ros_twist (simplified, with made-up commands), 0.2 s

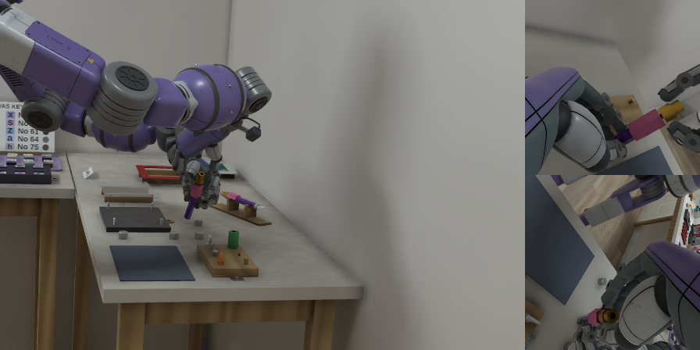R 480 15 169, 20 53 -82, -98 8 -18, 22, tips 15 29 124, 24 65 125, 6 65 126, -10 40 66. L 478 61 110, -34 -82 -45, -93 23 28, 7, tips 15 -35 123, 25 -57 126, 7 -57 125, -10 -42 56. Base. Camera 217 -1682 528, 22 96 -20, 97 -21 8

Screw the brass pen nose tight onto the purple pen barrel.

right_twist: {linear: {x: -0.001, y: 0.000, z: -0.002}, angular: {x: 0.00, y: -0.06, z: 0.09}}
right_gripper: {position: 0.021}
right_thumb: {thumb_x: 0.000, thumb_y: 0.000, thumb_z: 0.000}
right_index: {index_x: 0.000, index_y: 0.000, index_z: 0.000}
right_middle: {middle_x: 0.000, middle_y: 0.000, middle_z: 0.000}
right_ring: {ring_x: 0.000, ring_y: 0.000, ring_z: 0.000}
left_twist: {linear: {x: 0.000, y: 0.000, z: 0.000}, angular: {x: 0.00, y: 0.00, z: 0.00}}
left_gripper: {position: 0.000}
left_thumb: {thumb_x: 0.000, thumb_y: 0.000, thumb_z: 0.000}
left_index: {index_x: 0.000, index_y: 0.000, index_z: 0.000}
left_middle: {middle_x: 0.000, middle_y: 0.000, middle_z: 0.000}
left_ring: {ring_x: 0.000, ring_y: 0.000, ring_z: 0.000}
cmd_vel: {linear: {x: 0.000, y: 0.000}, angular: {z: 0.00}}
